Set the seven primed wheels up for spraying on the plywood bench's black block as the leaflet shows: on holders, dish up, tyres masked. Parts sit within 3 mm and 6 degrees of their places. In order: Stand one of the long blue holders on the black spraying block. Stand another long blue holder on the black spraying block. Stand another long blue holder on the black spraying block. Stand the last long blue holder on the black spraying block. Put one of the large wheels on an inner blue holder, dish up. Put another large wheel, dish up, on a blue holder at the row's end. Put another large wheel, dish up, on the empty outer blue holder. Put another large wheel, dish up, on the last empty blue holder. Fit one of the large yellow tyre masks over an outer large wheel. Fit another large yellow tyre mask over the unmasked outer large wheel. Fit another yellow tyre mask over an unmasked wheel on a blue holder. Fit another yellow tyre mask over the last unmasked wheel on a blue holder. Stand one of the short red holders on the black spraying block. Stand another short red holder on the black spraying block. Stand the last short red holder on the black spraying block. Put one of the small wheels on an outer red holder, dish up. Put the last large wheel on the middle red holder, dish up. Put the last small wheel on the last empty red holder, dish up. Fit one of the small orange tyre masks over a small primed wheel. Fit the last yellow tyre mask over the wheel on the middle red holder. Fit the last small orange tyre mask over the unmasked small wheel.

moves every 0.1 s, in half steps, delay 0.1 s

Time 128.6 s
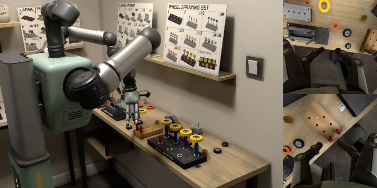C518 R487653635512599497481499402040t500470645i523600632m500527646r477598633e506547578 L467636686509599508556502417027t500523645i523398630m500478647r477398629e390545694

hold
Rr500504496
R500504497t500502500i500503497m500499500
R499520494t500505500m500496500r500504497
R500536493
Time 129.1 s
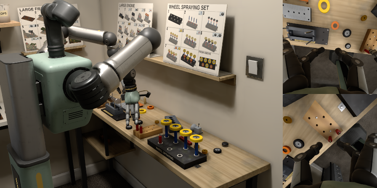C518 R487653635512599497481499402040t500470645i523600632m500527646r477599633e506547578 L467636686509599508556501417027t500523645i523398630m500478647r477398629e390545694

R499536494t500505500i500503497m500496500
R500528497t500505500m500496500
R500518497t500505500m500496500
R500508497t500505500m500496500
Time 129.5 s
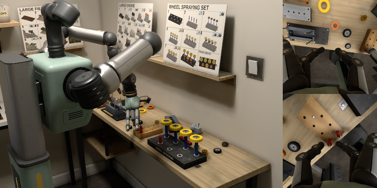C518 R487660635512599496481499402031t500475645i523599632m500523646r477601631e507552580 L467636686509599508556502417027t500523645i523398630m500478647r477398629e390545694

R500502497t500505500m500496500
Rt500505500m500496500
Rt500505500m500496500
Rt500505500m500496500
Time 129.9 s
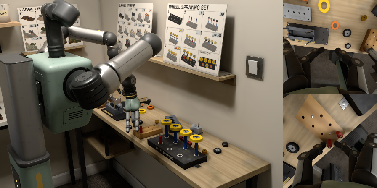C518 R487662635512599497481499402020t500481645i523599632m500518646r477601631e507553580 L467636686509599508556502417027t500523645i523398630m500478647r477398629e390545694

Rt500505500m500496500
Rt500505500m500496500
Rt500505500m500496500
Rt500502499i500503497m500496499
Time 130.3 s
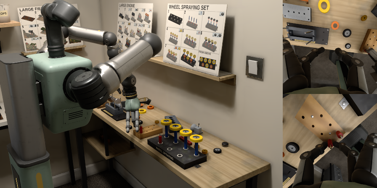C518 R487662635512599497481499402011t500486645i523599632m500515647r477601631e507553580 L467636686509599508556502417027t500523645i523398630m500478647r477398629e390545694

Rt500505497i500501499m500490496r500499501
Rt500508496i500497502m500485493r500495504
Ri500495504r500493506
Rt500509496i500494504r500493506
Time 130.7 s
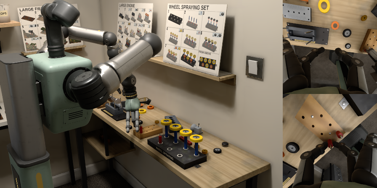C518 R487662635512599497481499402009t500487645i523598633m500514646r477600631e507552580 L467636686509599508556502417027t500523645i523398630m500478647r477398629e390545694

Ri500496503r500494505
Rr500495504
R500496497r500496503
R500490497
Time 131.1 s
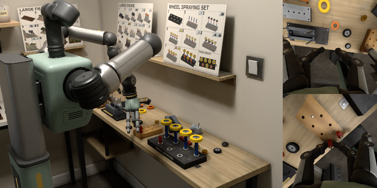C518 R487662635512599497481499402008t500487644i523589640m500513646r477592638e507553580 L467636686509599508556502417027t500523645i523398630m500478647r477398629e390545694

R500478497
R500460497
R501442496i500499500e494462488
R503432492500498500500e494454481
